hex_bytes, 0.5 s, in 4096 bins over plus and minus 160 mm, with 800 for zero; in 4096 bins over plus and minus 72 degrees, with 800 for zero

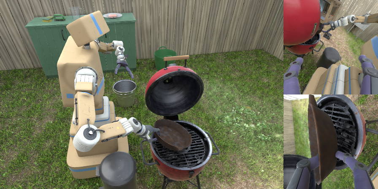R 89 879 718, 64 72 26, -67 69 -28, 8, tips 0 -7 144, 0 18 146. L -135 701 1153, 20 40 -89, -78 -49 -39, 126, tips 0 75 146, 0 -74 147. Camera 1478, -1 61 79, 100 1 0

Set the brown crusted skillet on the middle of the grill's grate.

86259C96B7EF83B82BFFF8008008008008008008017FC801800800800000800800800800800800
